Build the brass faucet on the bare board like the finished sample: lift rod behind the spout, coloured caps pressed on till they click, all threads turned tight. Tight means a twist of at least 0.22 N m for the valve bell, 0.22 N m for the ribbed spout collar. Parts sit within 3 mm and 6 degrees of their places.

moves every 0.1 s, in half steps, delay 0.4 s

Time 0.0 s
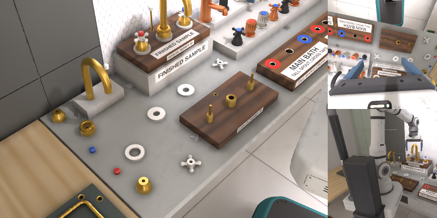C545 R566636498500600501450501413110e615538428

hold
B500500503
B500500511
B500500523
B500500538
R498500498 B500500552
B500500566
B500501579
B501501590
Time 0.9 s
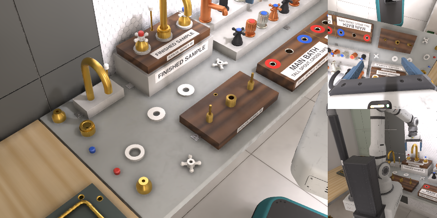C545 R564636497500600501452500412110e614538428

R498500498 B501501600
B501502608
R500500500500498500500 B500502615
B501504618
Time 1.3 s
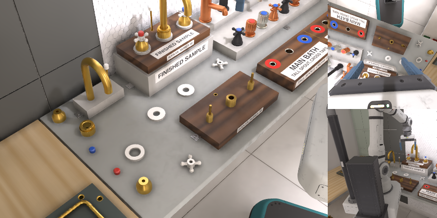C545 R554636487500600501464500407110e613538426

R498500498 B501505617
B499503617
B499505614
B501509601
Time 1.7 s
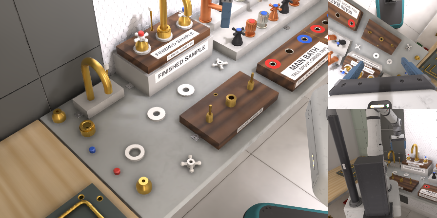C545 R539636468499600501486500401110e610538421

B500507592
B499506584
R505498510 B501510571
B500510555
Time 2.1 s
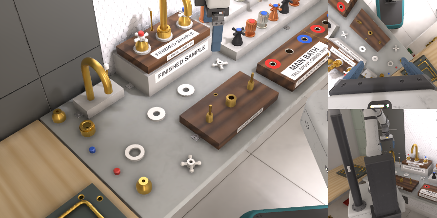C545 R528636443499600500511500401110e607538415

R496502498 B498508543
B499509532
R502500502500502500500
B505510509
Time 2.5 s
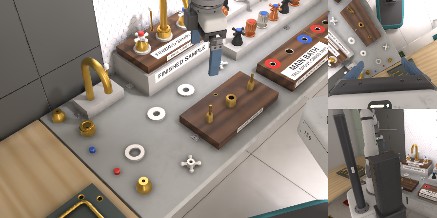C545 R522636422499600501528501404110e606538409

R501500506 B516510505
B529510497
B535507484
B534506481
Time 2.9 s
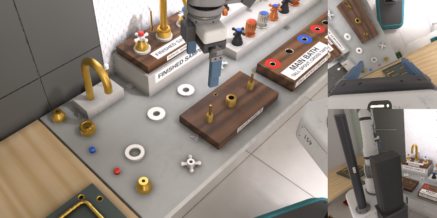C545 R521636415499600501534501406110e606538408

B529506480
B519506480
hold
hold
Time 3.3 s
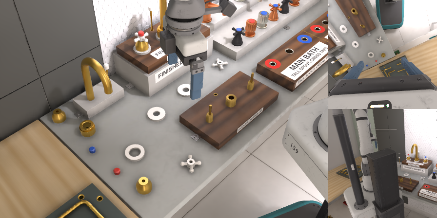C545 R509636406500600501537501407110e596538402

hold
hold
hold
hold
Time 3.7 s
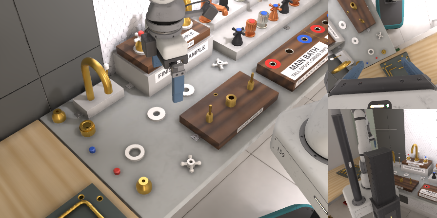C545 R503636406500600501535501406110e588538399

hold
R502500500 B500500500
R498510500e500508500
R498522500e500522500
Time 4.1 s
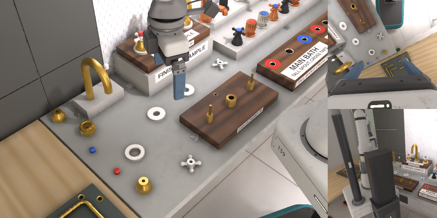C545 R503636407499600500535501406110e588538399

R502534500e500536500
R502544500e500542500
R500556500e494546499
R498552500e496546500
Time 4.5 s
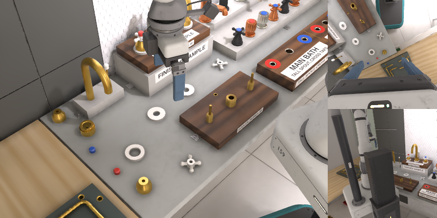C545 R503638407499600500535501406110e587538399

R500548500e498544500
R500540500e502542500
R502540500e502542500
R500540500e502542500
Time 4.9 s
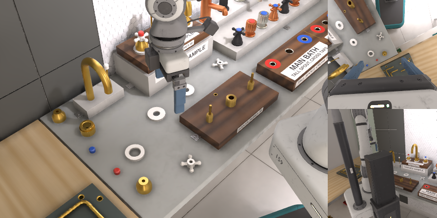C545 R503648407499600500535501406110e587547399

R500542500e500542500
R500542500e500542500
R500540500e502542500
R500542500e500542500
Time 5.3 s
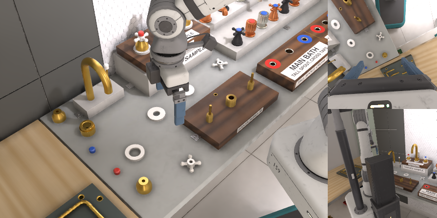C545 R503657407499600500535501406110e587556399

R500542500e500542500
R500540500e500542500
R500534500e504542500
R500522500e506536499
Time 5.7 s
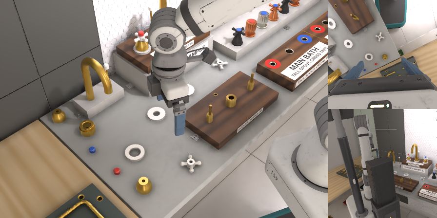C545 R503665407499600500535501406110e587564399

R500510500
hold
hold
hold
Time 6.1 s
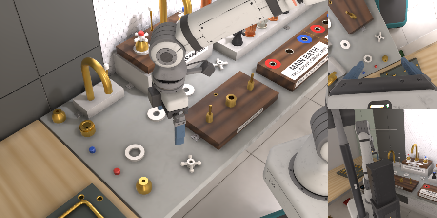C545 R503673407499600500535501406110e587573399

hold
R499482508
R496470522500500500462
R490496549
R486538575
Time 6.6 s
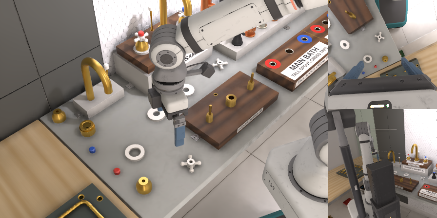C545 R503674407499600500535501406110e588575399

R480562589
R482562591
R482560589500500500500
R482562591
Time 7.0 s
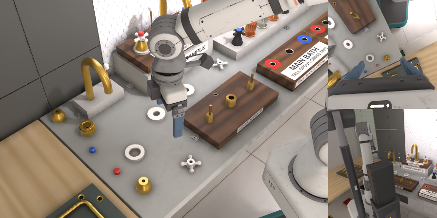C545 R503671412499600500535501406100e588575400

R482564591
R482562591
R480562589
R482562589
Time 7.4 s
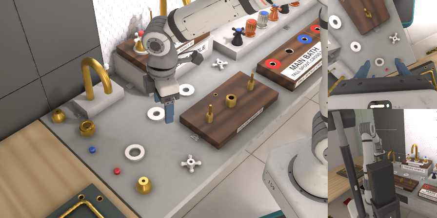C545 R499683430500600500535500406072e576578406

R483566587
R483568579
R487564553
R496552526
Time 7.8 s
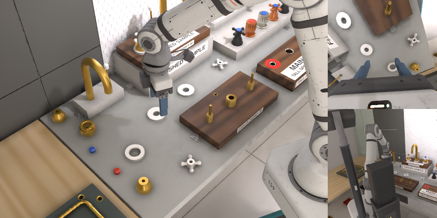C545 R495696449500600500535500406072e563584416

R499528506
hold
hold
hold
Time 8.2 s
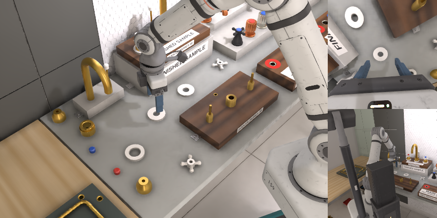C545 R491710464500600500535500406072e553592427

hold
R502522500
R504546502
R504556502
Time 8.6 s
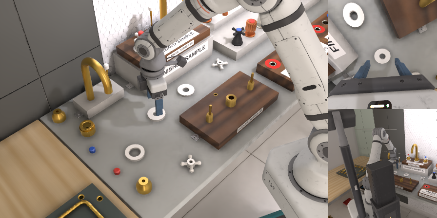C545 R491714465500600500535500406072e551594429

R502548500
R502528498
R500510500
hold
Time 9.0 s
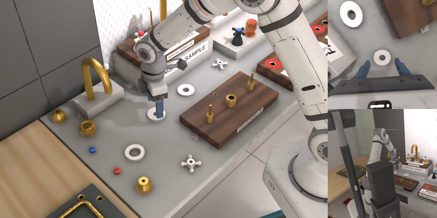C545 R492718465500600500535500406072e549595430

R500500500500500498460
R500500500500500498460
R500500500500500500460
R500498500500500500460
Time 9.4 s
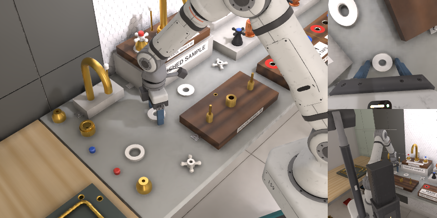C545 R492725465500600500535500406072e546598432

R500500500500500500460
R500500500500500500490
R502496500500500500490
R500472500500500500490
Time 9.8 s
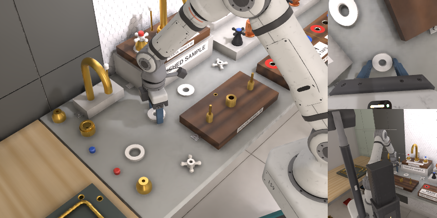C545 R492725465500600500535500406057e546598432

R504444498
R529426490
R560424479
R583430471
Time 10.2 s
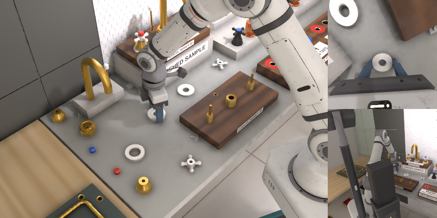C545 R492724465501600500535500406057e546598432

R591438466
R595446466
R597448466
R599450464
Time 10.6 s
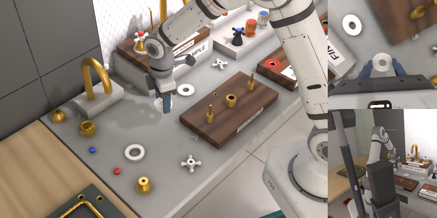C545 R500710463500600501535501406057e556590427

R595460466
R570488476
R539516487
R512522495
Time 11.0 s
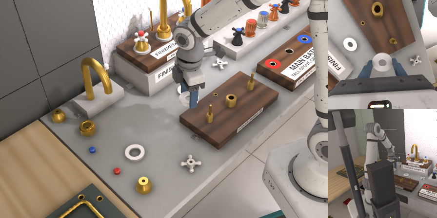C545 R519698456500600501535501406057e575580417

hold
hold
hold
R502518502
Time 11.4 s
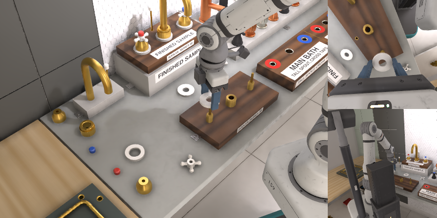C545 R532697452500600500535500406057e587576409

R506538502
R504556502
R502560502
R500556500
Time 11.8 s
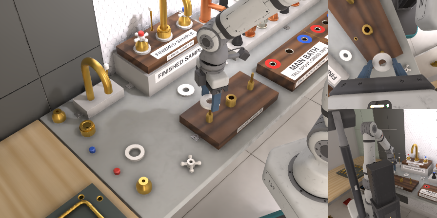C545 R532698452500600500535500406057e587576410

R500546500
R500536500
R500530500
R502518500
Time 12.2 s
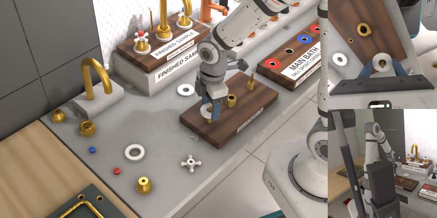C545 R533709452501600500535500406057e580578415

hold
R500500500
hold
R500500500500500500511
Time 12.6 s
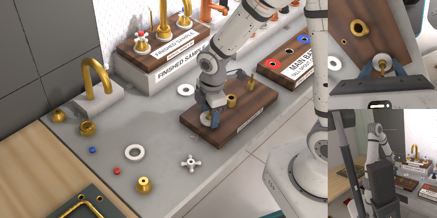C545 R533717452500600500535500406057e574581420

hold
hold
hold
hold
